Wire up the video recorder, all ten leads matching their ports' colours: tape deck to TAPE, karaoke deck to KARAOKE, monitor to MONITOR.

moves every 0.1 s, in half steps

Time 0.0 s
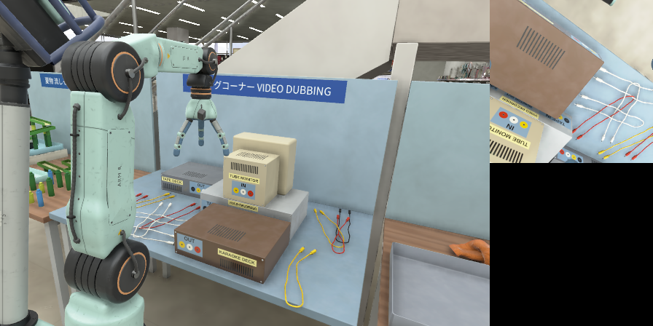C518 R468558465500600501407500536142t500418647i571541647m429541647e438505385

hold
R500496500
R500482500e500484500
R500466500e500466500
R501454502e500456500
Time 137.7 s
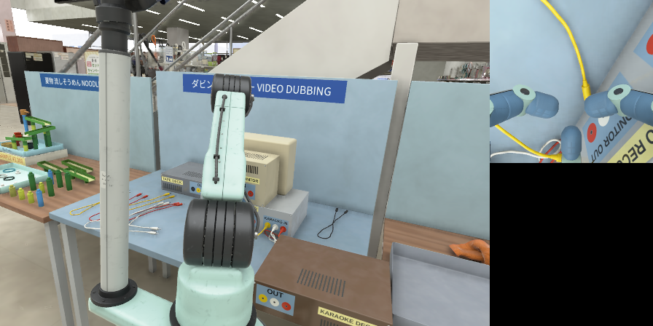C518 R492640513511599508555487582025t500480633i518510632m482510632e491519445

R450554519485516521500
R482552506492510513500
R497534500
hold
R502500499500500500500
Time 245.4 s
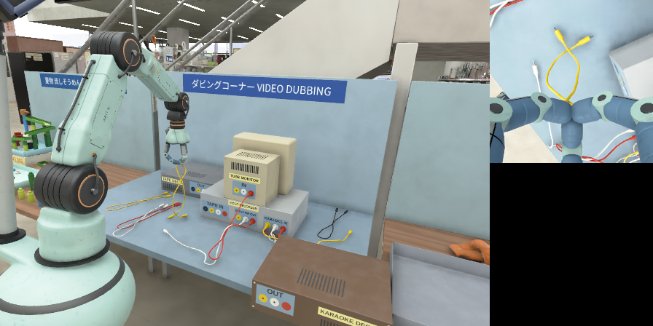C518 R436595535500600500599500515000t500492634i508504634m493505634e413492462

R527570448500500500500
R528570450
R531572450
R532574449
R534574448
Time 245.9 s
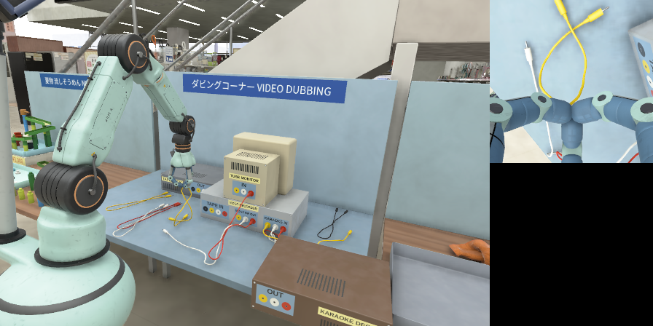C518 R444615521500600500599500515000t500492634i508504634m493505634e418494463

R535574447
R537576446
R538572447
R537570446
R535568447
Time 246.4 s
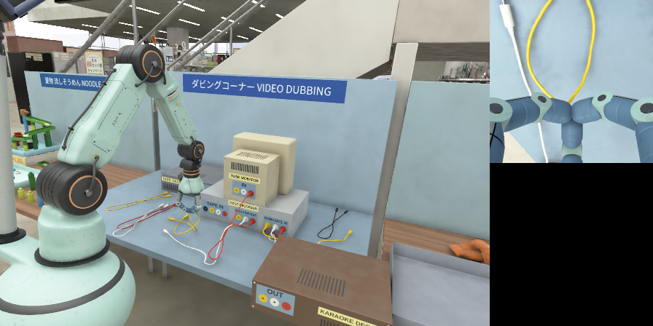C518 R453633508500600500599500515000t500492634i508504634m493505634e428500467

R535566450
R532560452
R528554457
R523544463
R519538469
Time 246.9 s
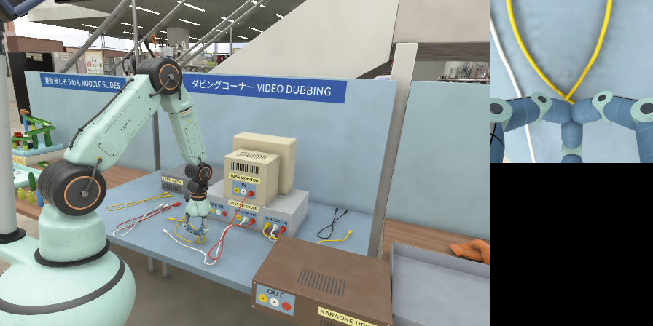C518 R462651495500600500599500515000t500492634i508504634m493505634e440508470

R515530477
R511526482
R509520489
R506514491
Rt500503496i495497495m505497495
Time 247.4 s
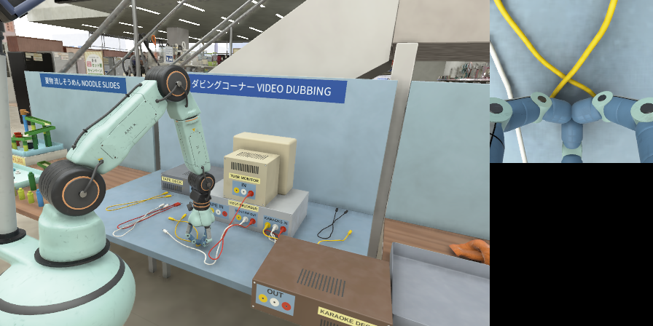C518 R465656490500600500599500515000t500492634i507504633m493505634e444512471

Rt500494498i504502498m496502498
Rt500488499i510506499m490505499
Rt500488500i511507500m489506500
Ri508505501
Ri503502501m496502501
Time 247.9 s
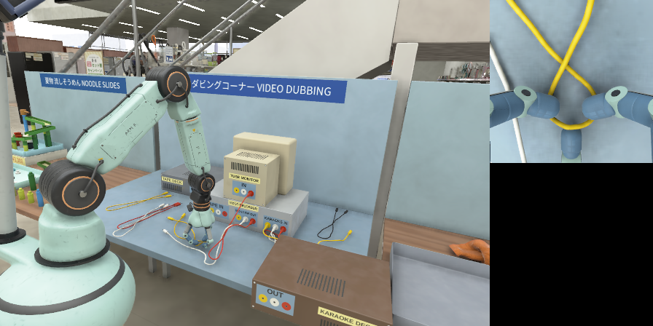C518 R465657490500600500599500515024t500480633i517510632m483510632e445513471

hold
R500500503
R494500509
R491498514t500501500
R489488515
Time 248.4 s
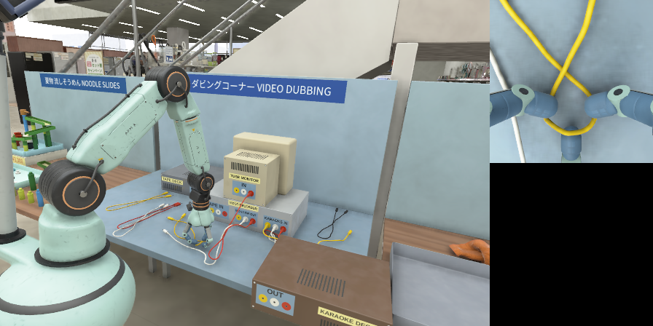C518 R464657492500600500599500515026t500479632i518510633m482510633e444513472

R492476513
R496458508
R496448505
R497464502
hold
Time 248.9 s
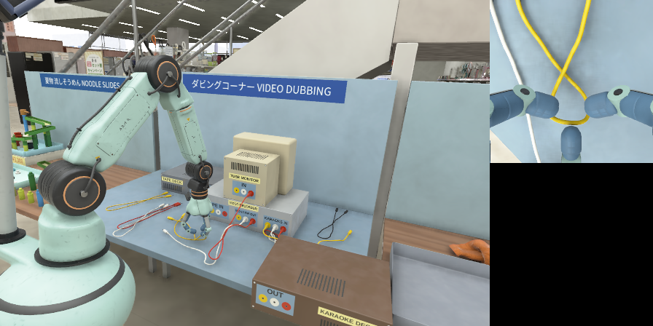C518 R463647494500600500599500515025t500480632i518510633m482510633e438506468

hold
hold
hold
hold
R498498501500498500500
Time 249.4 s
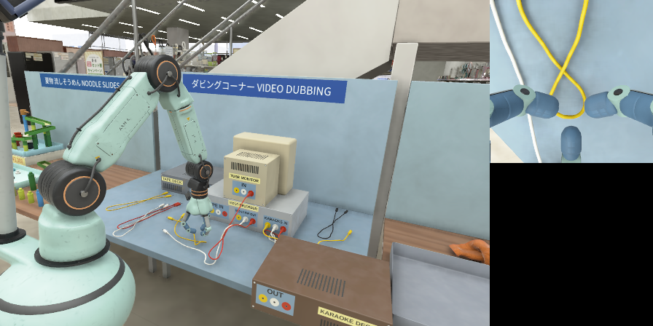C518 R463647494500600500599500515025t500480632i518510633m482510633e438506468

R493486510500486500500
R484474519500468500500
R472466533500448500500
R463468542500434500500
R461478546500428500500
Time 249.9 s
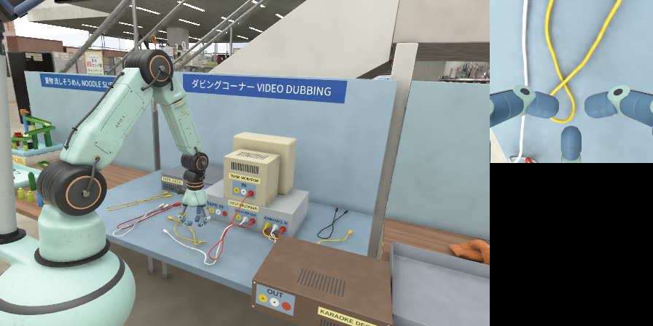C518 R457640500501600500587500549025t500480632i518511633m482510633e432502467

R461488546501428502500
R460496544500426503500
R463498542500426500500
R465500540500426500500
R462500540501426502500
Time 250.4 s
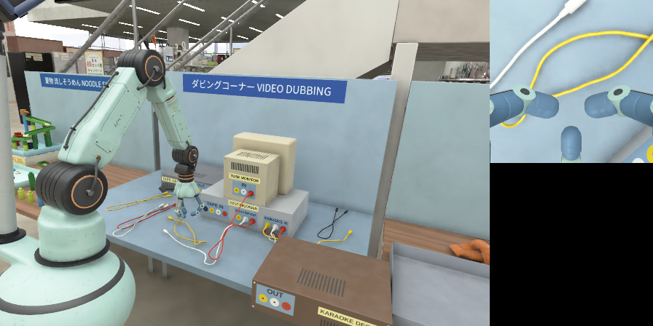C518 R447639512501600500535500594025t500480632i518511633m482510633e426502472

R465500540501426502500
R467500539501426502500
R465500540500428500500
R464502539500426500500
R465502540500426500500
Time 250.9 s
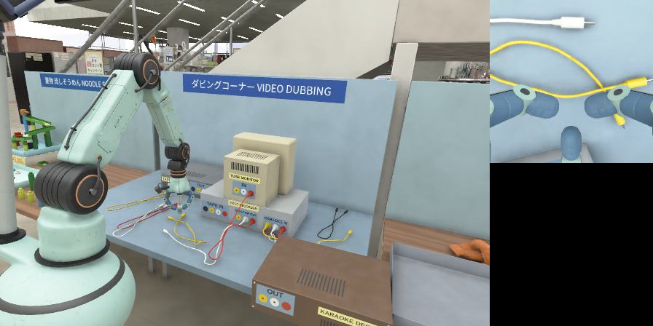C518 R437639523500600500467500594025t500480632i518511633m482510633e421505477

R463500542501426502500
R460502544501428502500
R460510544500428500500
R460524544500426500500
R463536542501430502500
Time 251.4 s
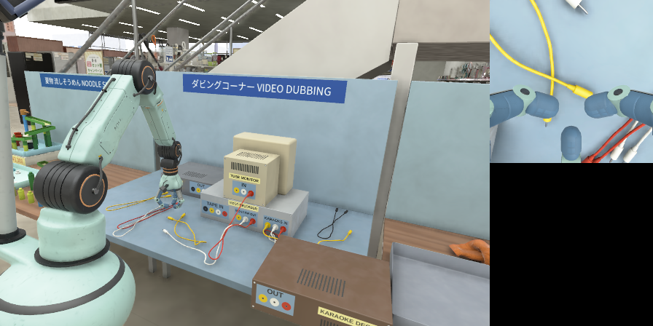C518 R428640533500600500418500557025t500480632i518511633m482510633e416510484

R477542527501448502500
R491544511500468500500
R498528501500486500500
hold
hold
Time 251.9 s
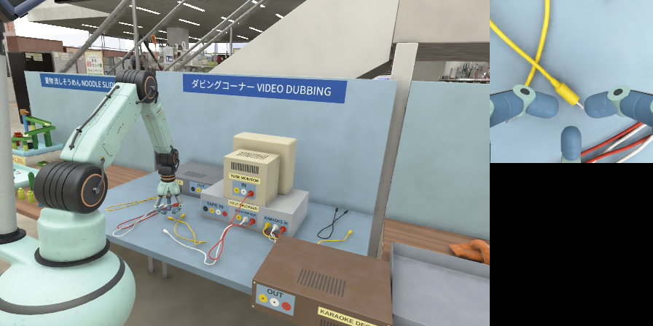C518 R423649538500600500403500526025t500480632i518511633m482510633e415516489

hold
R513516501502500499500
R522530499502498499500
R516536498
R506532501
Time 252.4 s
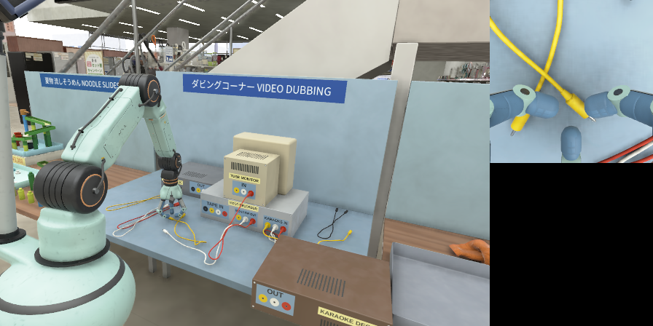C518 R426654538500600500403500525025t500480632i518511633m482510633e417519491

R500526500
R500518500
hold
hold
R500504500t500504500i496497500m504498500
